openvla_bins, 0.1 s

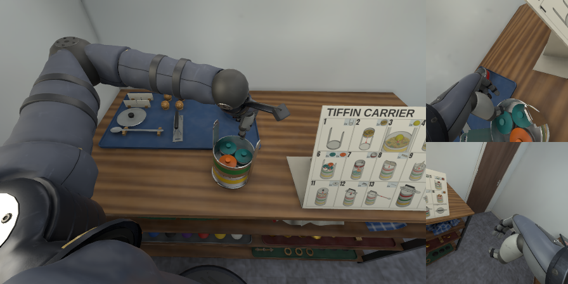R 556 305 22, 18 40 90, 85 -52 6, 26, tips 15 26 124, 24 67 125, 6 67 125, -10 40 66, -21 39 59. L 97 -32 546, 0 66 75, -51 65 -57, 13, tips 15 -27 124, 15 -66 126, 6 -44 74, -10 -40 66, -22 -39 59. Head 30 49. Camera 542, 0 -66 -75

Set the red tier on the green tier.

128 128 128 128 128 128 69 128 128 128 128 128 128 128 128 128 128 128 128 128 128 128 128 128 128 128 128 128 40 128 130 129 128 125 128 128 128 129 128 128 128 128 128 128 128 128
